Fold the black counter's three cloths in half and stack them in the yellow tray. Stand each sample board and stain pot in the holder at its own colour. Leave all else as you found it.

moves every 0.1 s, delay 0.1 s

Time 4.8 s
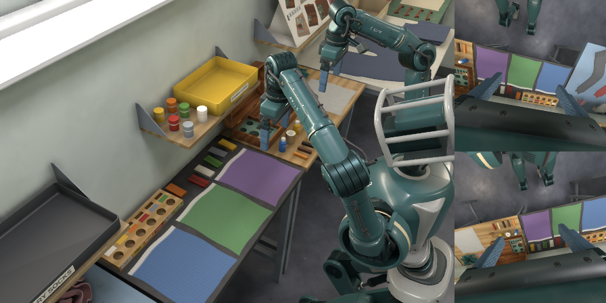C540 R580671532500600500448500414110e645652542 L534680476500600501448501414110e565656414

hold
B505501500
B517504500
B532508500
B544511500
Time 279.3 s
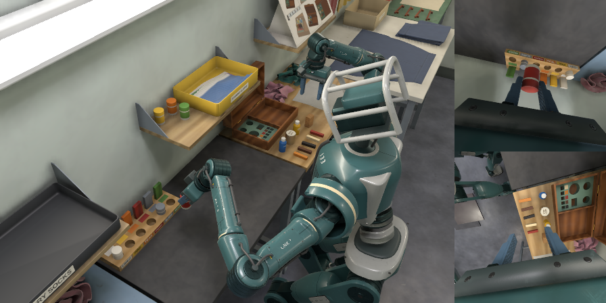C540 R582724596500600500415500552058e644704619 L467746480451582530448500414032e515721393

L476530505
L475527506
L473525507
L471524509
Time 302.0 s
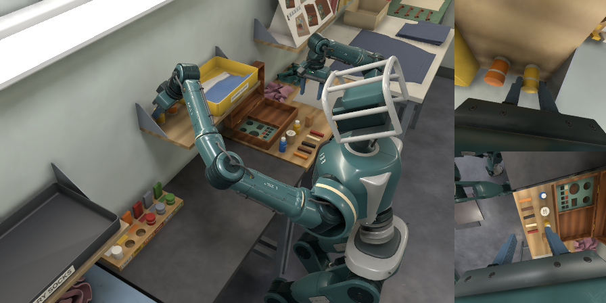C540 R582724596500600500415500552058e644704619 L446698529451582530449501414032e500690453

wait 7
L502491499
L504482498
L512485493
L520493486
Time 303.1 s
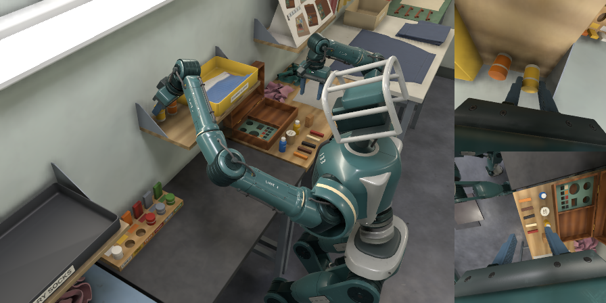C540 R582724596500600500415500552058e644704619 L448693528451582530449501414032e501689454

L528497477e501497468
L535498473
L538499471
L537500470
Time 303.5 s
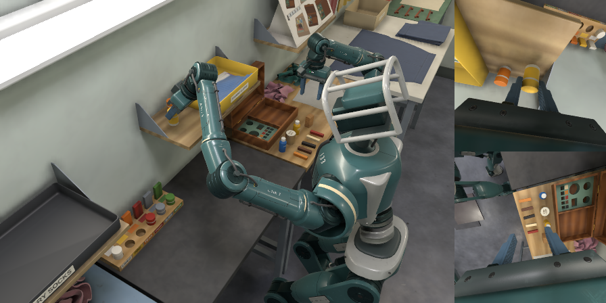C540 R582724596500600500415500552058e644704619 L461692518451582530449501414032e502688442

L533500467
L530501465499500500500e506504467
L525502463e508505466
L521504462
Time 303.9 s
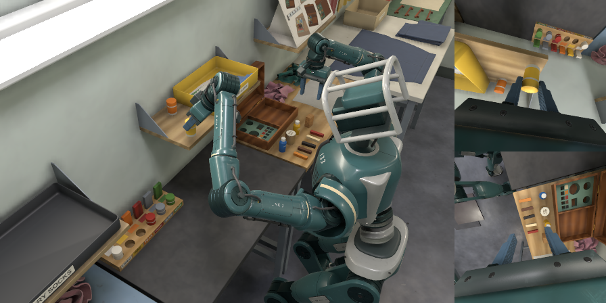C540 R582724596500600500415500552058e644704619 L475692504450581530449500414032e504690427

L513505464
L506506468
L500513471
L495520473
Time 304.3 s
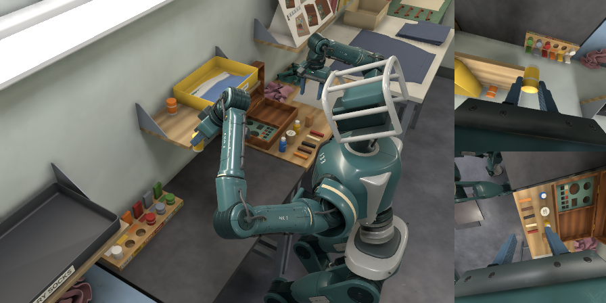C540 R582724596500600500415500552058e644704619 L480695489450582530449500414032e507695414

L492528473
L491534473
L491537474
L490539476
